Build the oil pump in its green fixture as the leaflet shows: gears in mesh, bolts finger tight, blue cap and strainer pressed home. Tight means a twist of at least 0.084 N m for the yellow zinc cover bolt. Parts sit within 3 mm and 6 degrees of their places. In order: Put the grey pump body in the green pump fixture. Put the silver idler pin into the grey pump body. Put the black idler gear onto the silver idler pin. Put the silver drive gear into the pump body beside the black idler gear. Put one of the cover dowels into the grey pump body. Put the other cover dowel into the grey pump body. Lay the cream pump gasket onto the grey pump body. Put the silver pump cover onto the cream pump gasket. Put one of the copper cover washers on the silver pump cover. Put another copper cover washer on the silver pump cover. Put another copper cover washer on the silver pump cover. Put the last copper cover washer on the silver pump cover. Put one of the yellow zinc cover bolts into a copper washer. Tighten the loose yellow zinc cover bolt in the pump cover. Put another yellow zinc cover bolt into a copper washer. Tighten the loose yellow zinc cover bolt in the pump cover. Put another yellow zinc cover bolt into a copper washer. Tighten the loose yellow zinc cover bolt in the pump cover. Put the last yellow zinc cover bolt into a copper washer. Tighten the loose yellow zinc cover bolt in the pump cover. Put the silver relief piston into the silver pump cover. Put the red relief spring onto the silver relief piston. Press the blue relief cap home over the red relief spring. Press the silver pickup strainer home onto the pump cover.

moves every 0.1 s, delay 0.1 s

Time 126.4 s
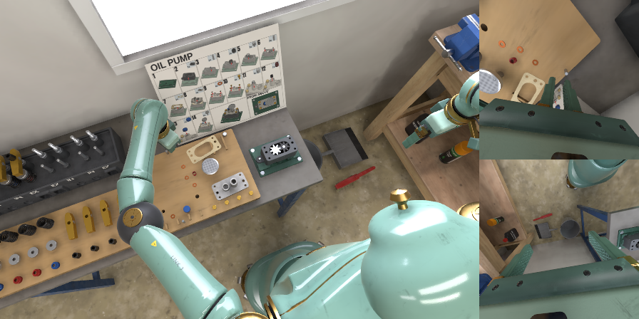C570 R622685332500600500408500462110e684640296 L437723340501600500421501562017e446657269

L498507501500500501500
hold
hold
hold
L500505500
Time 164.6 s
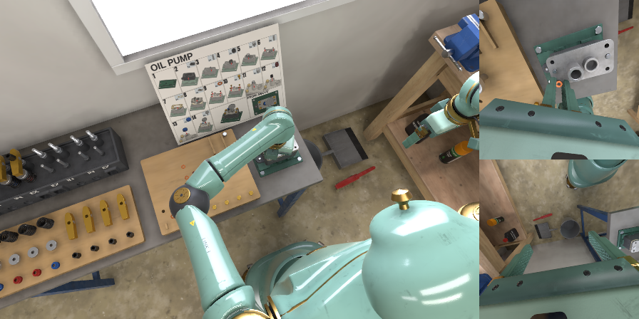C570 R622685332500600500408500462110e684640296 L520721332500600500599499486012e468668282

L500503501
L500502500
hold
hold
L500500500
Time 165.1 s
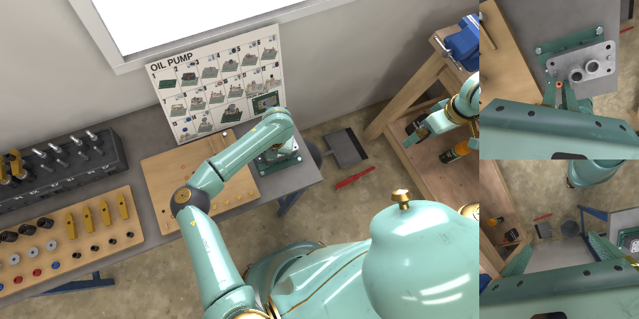C570 R622685332500600500408500462110e684639296 L520722333501600500599499486012e468669282

L500500500500500500514
L500500499500500500507
hold
hold
L500500500
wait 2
L500492500
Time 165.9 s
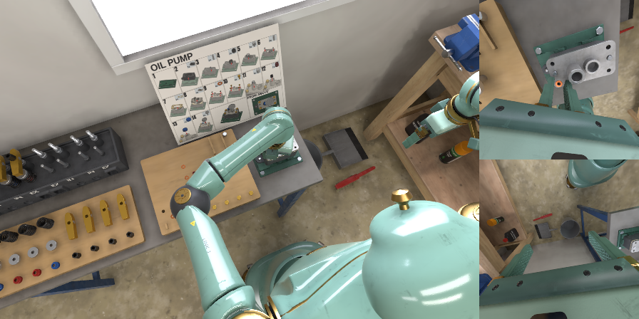C570 R622685332500600500408500462110e684640296 L520722333500600500599500487019e468669282

L497485499500498500500
L483479496500488500500
L467477493500478500500
L454482491500471500500
L449490490500467500504
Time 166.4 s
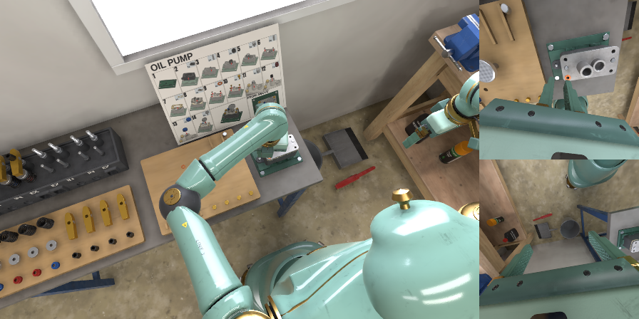C570 R622685332500600500408500462110e684639296 L513714331500600500600500503019e461663280

L447496490499465500500
L447500490499465500500
L446504489500465500500
L447508489500466500500
L448512489499466500500
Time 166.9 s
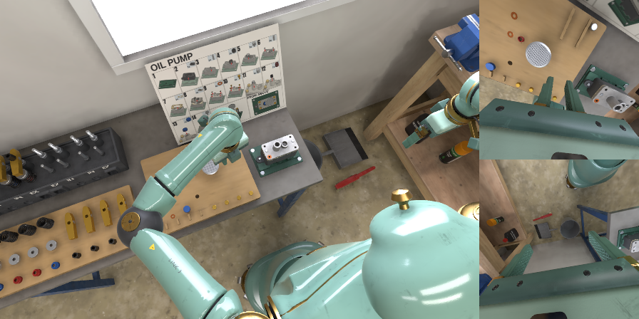C570 R622685332500600500408500462110e685639296 L485712326500600501578499562023e443658266

L450515490499467500503
L452520491500468501500
L455524492500471501496
L465528493500478500500
L477528495500485500500
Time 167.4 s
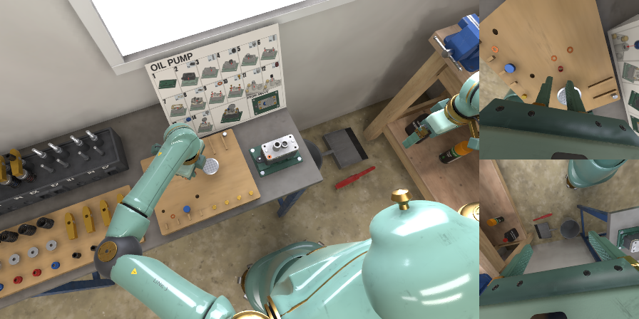C570 R622685332500600500408500462110e684639296 L458722320500600500528500596020e434660252

L487522497500491501500
L495514499
hold
L501501500
hold
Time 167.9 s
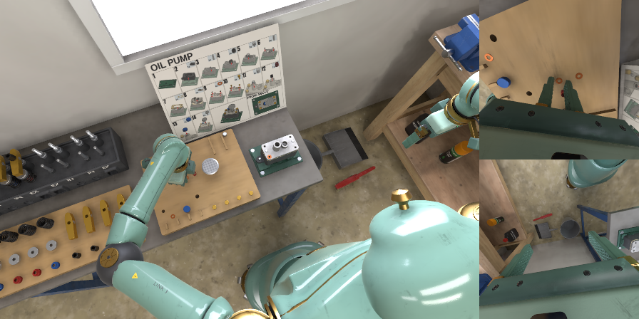C570 R622685332500600500408500462110e684639296 L451732319500600499513501599021e434664250

hold
hold
L500502499
L500505499
L500506499500500499500
L501505499
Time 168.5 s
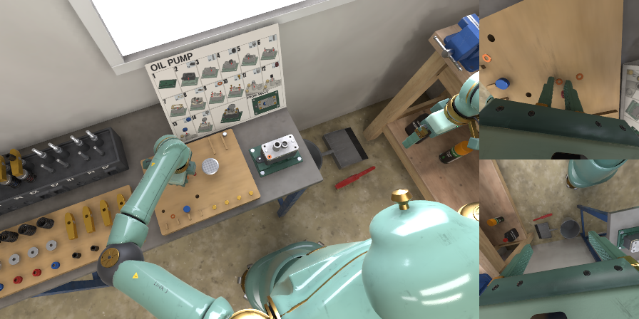C570 R622685332500600500408500462110e684640296 L452734318500600500514500599021e435665250

L500504499
L500503500
hold
hold
L500501500500500500488
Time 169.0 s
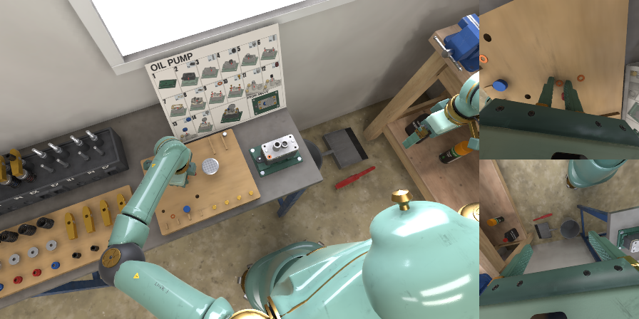C570 R622685332500600500408500462110e684639296 L452735318501600500514500599021e435666250

hold
hold
hold
hold
hold
L501493500
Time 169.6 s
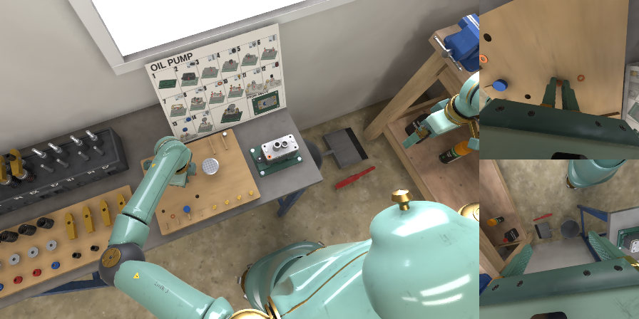C570 R622685332500600500408500462110e684640296 L452735318501600500514500599012e435666250

L503483501
L511471504500503500500
L523463507500506500500
L534464511500508500500
L541469514499509500500
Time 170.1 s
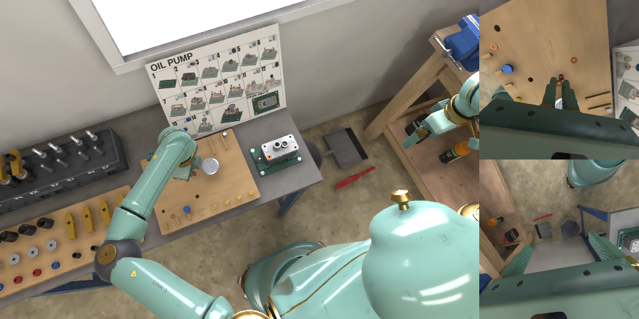C570 R622685332500600500408500462110e684640296 L458722321500600500519500598012e434661252

L546475516499510500500
L548480517500511500500
L550484517500512500500
L551487517500512500500
L552491518500512499500
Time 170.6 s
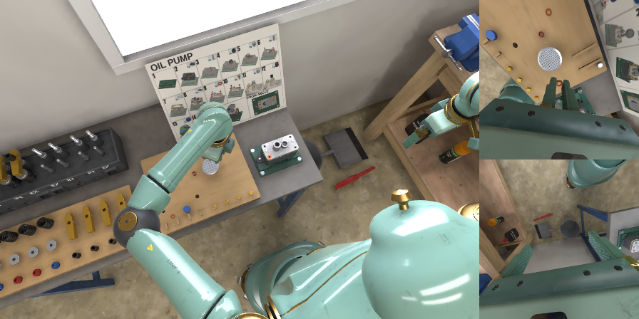C570 R622685332500600500408500462110e684640296 L484711330500600499539501592012e444655268

L552493518501512499500
L552495518501512500500
L552497518501512500500
L551500518501511500500
L552503518501512499500
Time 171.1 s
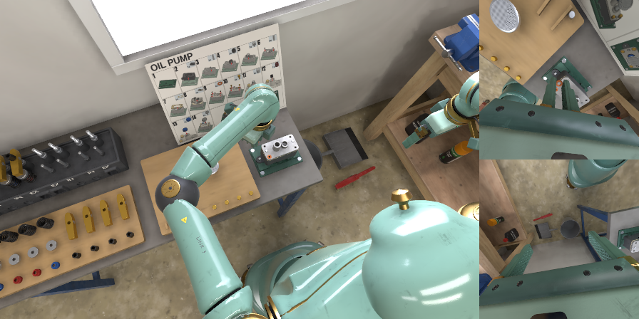C570 R622685332500600500408500462110e684640296 L512708341500600499559501581012e464654284

L551508517501512499500
L547514516501511500500
L538520513501509500500
L527524509501506500500
L513522505
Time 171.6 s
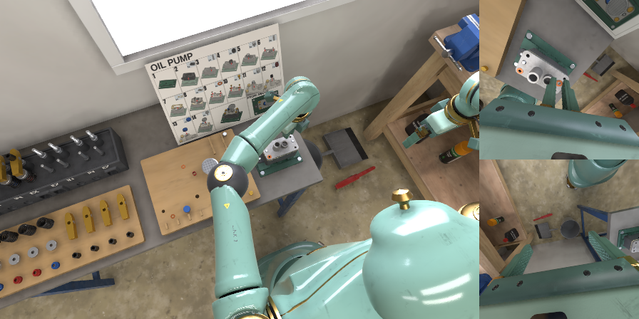C570 R622685332500600500408500462110e684640296 L536715349501600498573501568012e490658292

L503515502
L499508500
hold
hold
hold
L499500500
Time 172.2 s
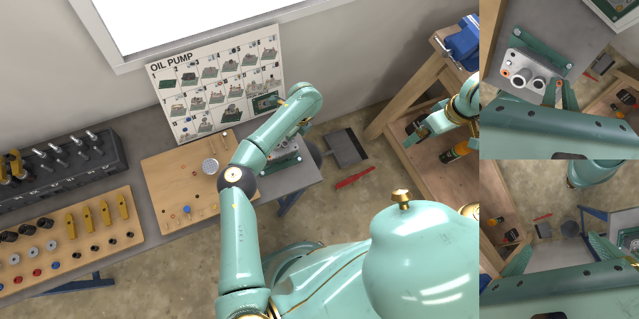C570 R622685332500600500408500462110e684640296 L538721350500600499574500567012e495662292

L498502500
L499503500
L499502500
L500501500
hold
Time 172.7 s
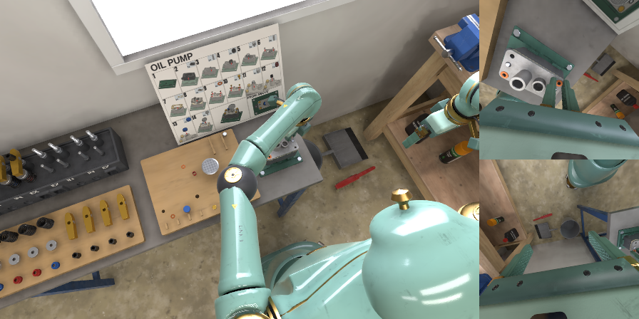C570 R622685332500600500408500462110e684640296 L538722350501600499574500567012e495662292

hold
L500500499500500500515
L500500499500500500507
hold
hold
hold
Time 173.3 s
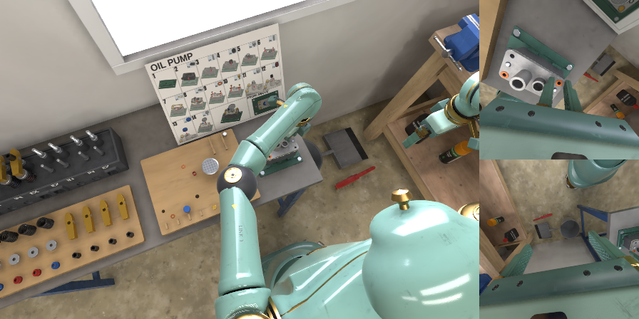C570 R622685332500600500408500462110e684640296 L538722350500600499574500567019e495662292

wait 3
L500492500
L498483499
L488475497500499500500
L475472494500497500500
L461478491500496499500
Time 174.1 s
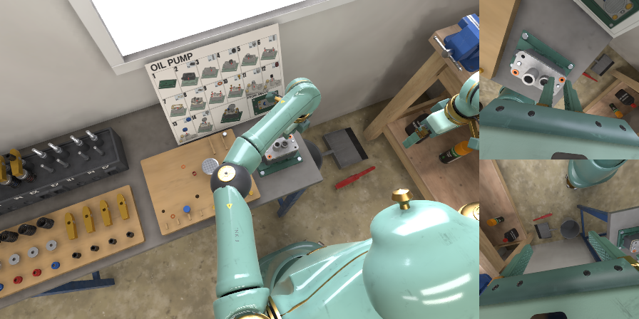C570 R622685332500600500408500462110e684640296 L534714349500600499573500568019e492659292

L451487488500495500500
L446495487499494500500
L445498487499494500500e454496482
L446500486499494500500
L445501486499494500505
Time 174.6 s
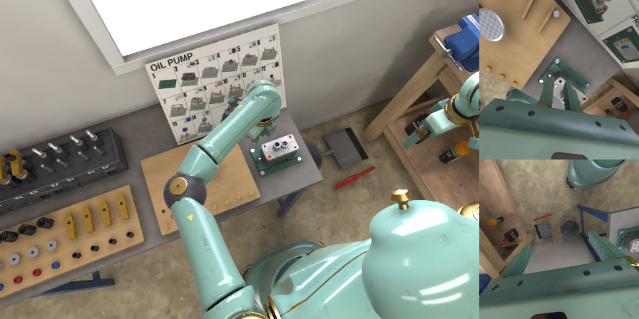C570 R622685332500600500408500462110e684640296 L508709343501600500566499575019e467656286

L446502487499494500500
L446504487500494500496
L447506487500494500500
L447509487499494500500
L448513488499494500500
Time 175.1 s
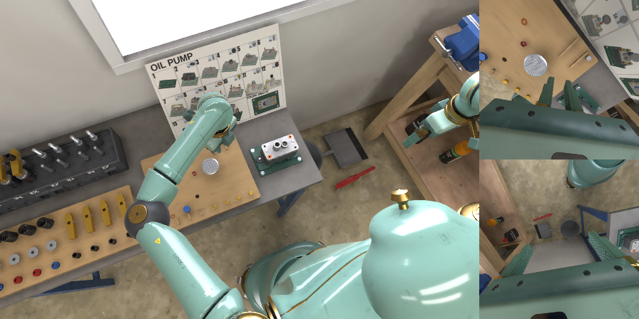C570 R622685332500600500408500462110e684640296 L479712336501600500557499582021e448657272

L450517488500494501500
L452522488500495501500
L456526489500495500500
L464530492500496500500
L476529495
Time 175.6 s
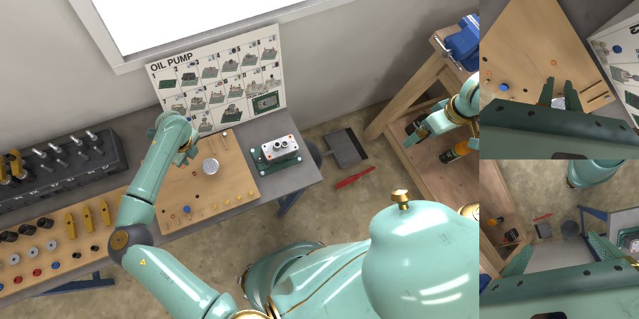C570 R622685332500600500408500462110e684640296 L453723329501600499548500588021e439662259

L488523497501499501500
L496515498
L499507499
L500502500500500500500
hold
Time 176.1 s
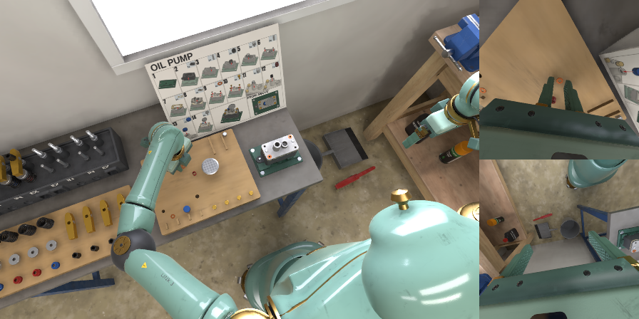C570 R622685332500600500408500462110e684640296 L448733328501600500547500588021e439668257

hold
hold
hold
L501499500
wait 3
L500502499
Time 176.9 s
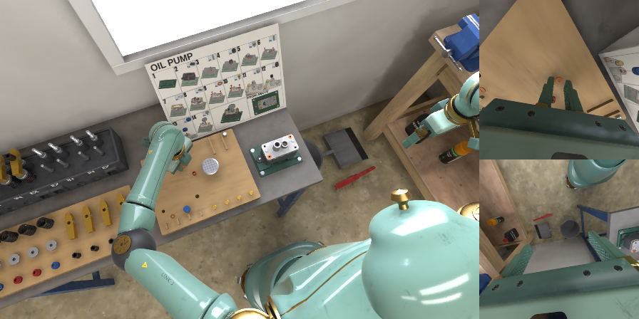C570 R622685332500600500408500462110e684640296 L448733328501600500547500588021e439668257

L501504499
L501505500
L500505500
L500504499
L500503499
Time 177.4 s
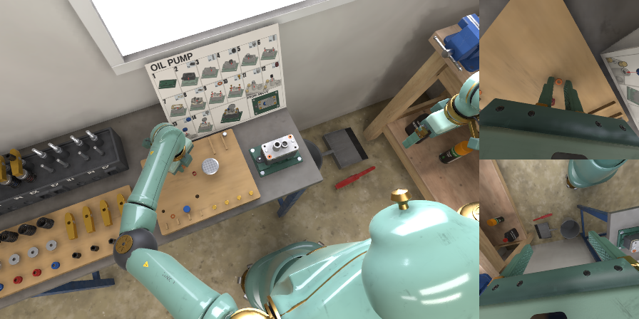C570 R622685332500600500408500462110e684640296 L448735328501600500547500588021e440669257

hold
hold
L500500500500499500488
hold
L500500500500500500500
hold
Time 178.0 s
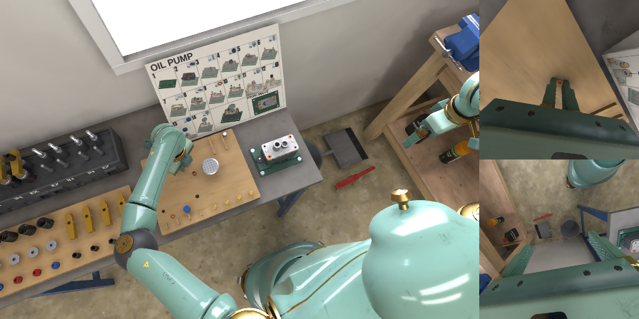C570 R622685332500600500408500462110e684640296 L448735328501600500546500589012e440669257

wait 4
L499501499
hold
hold
L500494499
L503485500
L511473502
L521465502
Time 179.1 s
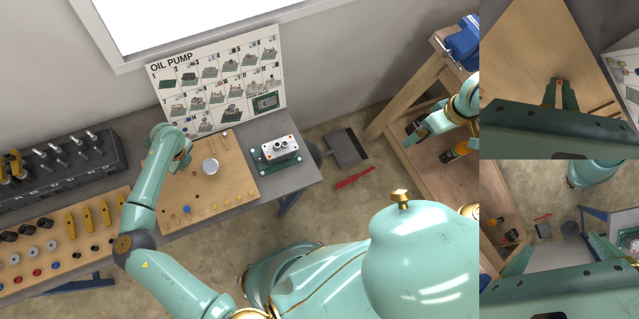C570 R622685332500600500408500462110e684640296 L449731328501600500546500589012e439666257

L530464503
L538467504
L544472505
L547477506
L549481506
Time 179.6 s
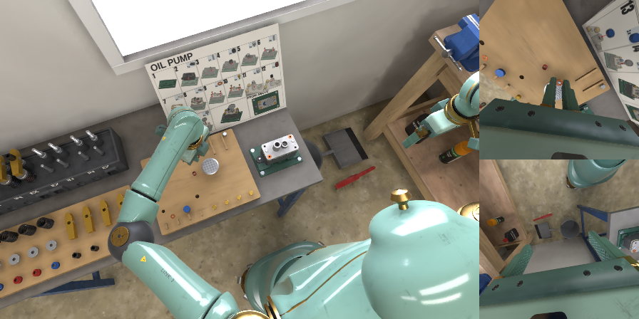C570 R622685332500600500408500462110e684640296 L465715330500600500547500589012e441660262

L550484506
L550488505
L550490505
L550493506
L551495506
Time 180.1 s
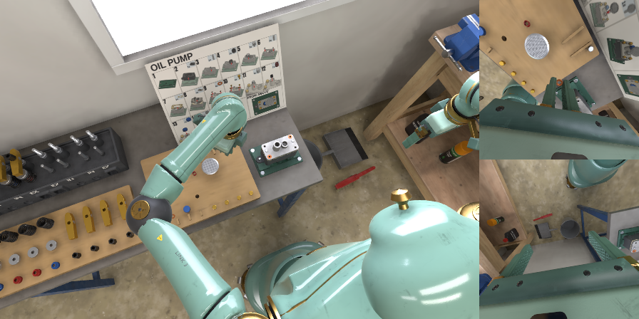C570 R622685332500600500408500462110e684640296 L492708334500600500547500588012e451655275

L552498506
L551500506
L551503505
L549507505
L549513505
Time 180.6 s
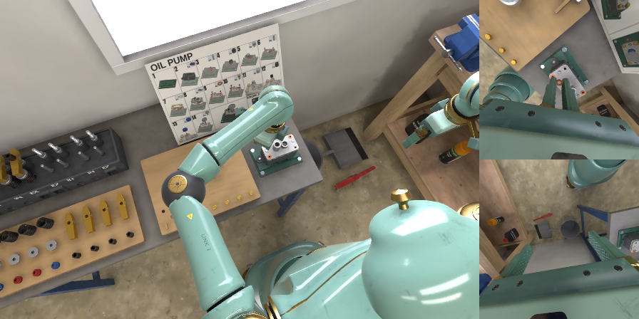C570 R622685332500600500408500462110e684640296 L520707338501600499547501588012e469653287

L546518505
L534522504
L523524502
L511520501
L503514500
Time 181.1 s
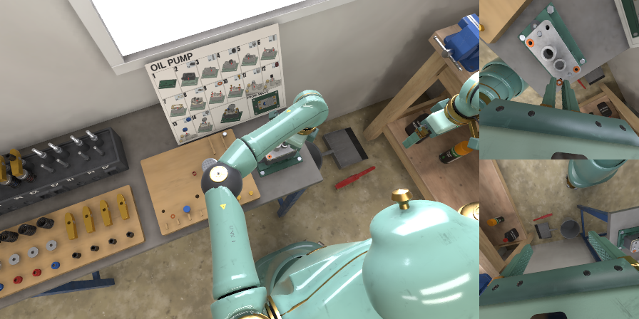C570 R622685332500600500408500462110e684640296 L541717341501600499547501588012e488659292

L500507500
hold
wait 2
L500500499
L500501499
L500502500
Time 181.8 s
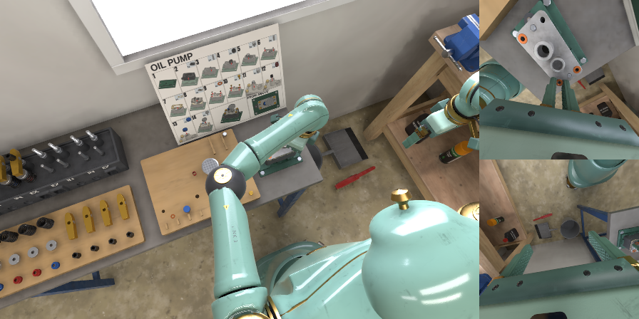C570 R622685332500600500408500462110e684640296 L542721341501600499547500588012e489661292

L500502500
hold
hold
hold
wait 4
L500500499500500500515
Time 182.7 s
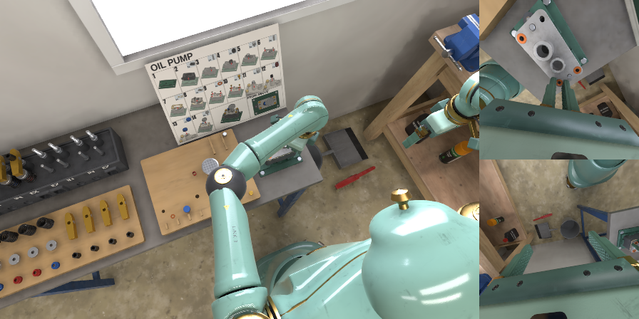C570 R622685332500600500408500462110e684640296 L542722341501600499547500588012e489662292

L500500499500500500507
hold
hold
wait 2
L499492500
L497484498
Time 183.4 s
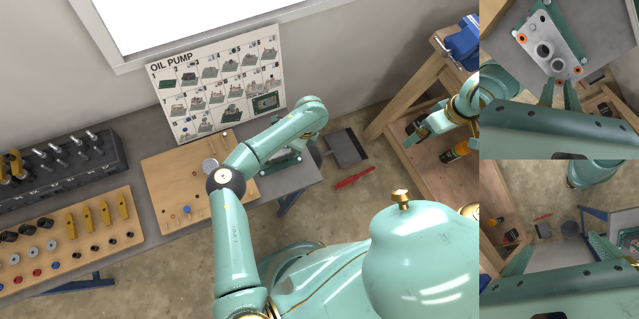C570 R622685332500600500408500462110e684640296 L542722341501600499547500588019e489662291

L486478492
L473475485500501500500
L462479480500502500500
L456486477500503500500
L454492475499503500500
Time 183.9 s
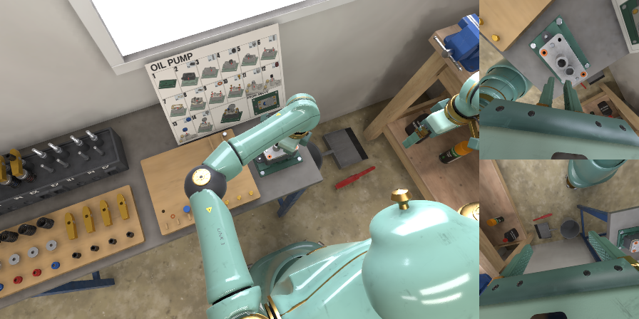C570 R622685332500600500408500462110e684640296 L532712335501600501548499588019e475656289

L453496474
L453498474499502500500
L452499474499503500504
L452500474
L452501474499502501500
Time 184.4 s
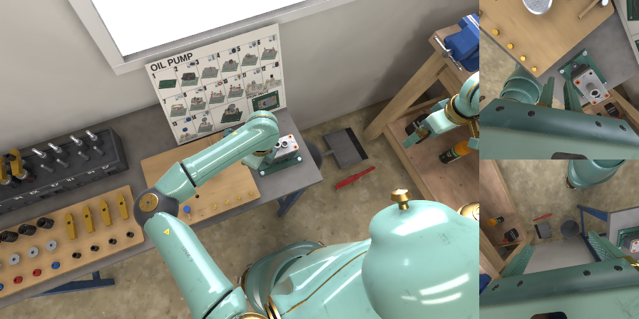C570 R622685332500600500408500462110e684640296 L507709322501600501552499585021e451654275

L452501474499503501497
L452501474499503500500
L452503474499502500500
L453505474499502501500
L453508474500503501500
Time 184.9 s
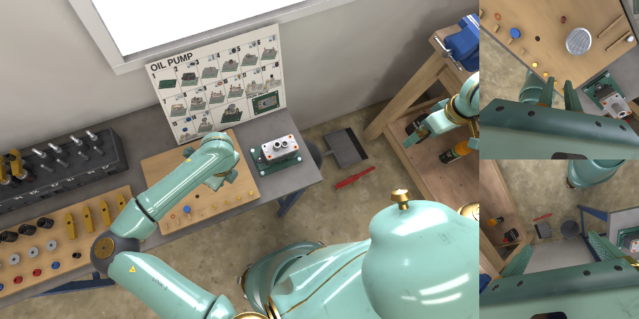C570 R622685332500600500408500462110e684640296 L481710308501600500556499583021e434655253

L454510475500503500500
L455514476
L456517476499502500500
L458522477
L462527479500502501500
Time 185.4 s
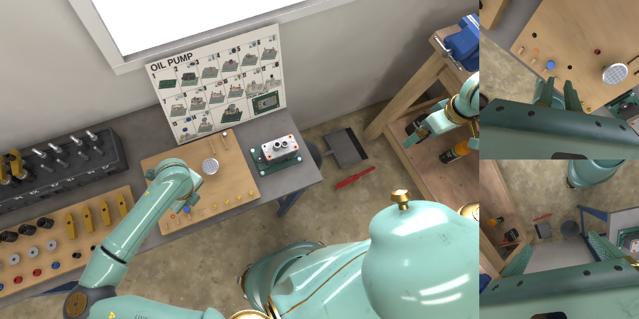C570 R622685332500600500408500462110e684640296 L457716294501600500560499580021e426656229

L471529484
L480528490
L489521494
L496514497
L499507499
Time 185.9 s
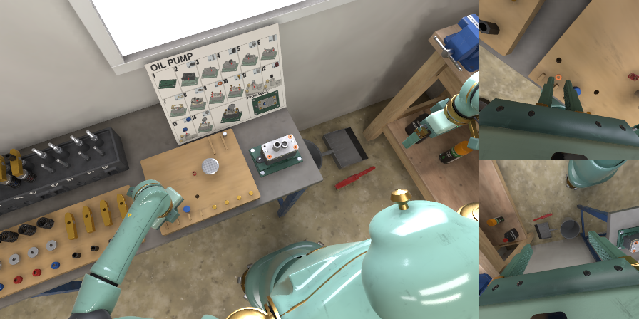C570 R622685332500600500408500462110e684640296 L443730286500600500561500579021e425659218

hold
L500499500500501500500
hold
hold
L501502500
